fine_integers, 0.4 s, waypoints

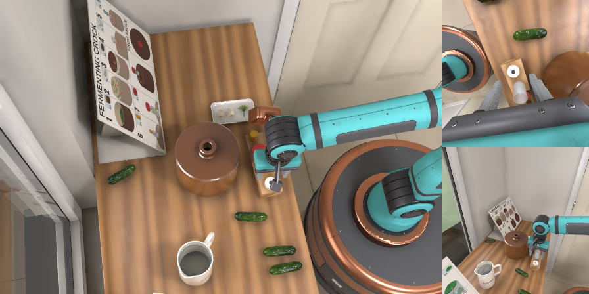R 529 54 911, 0 0 -100, 99 12 0, 58. Camera 711 583 2224, -3 -42 -91, -100 0 4
52865,5358,91073,20871,23443,11,5779

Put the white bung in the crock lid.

52335,5311,84813,21139,23221,39,5779
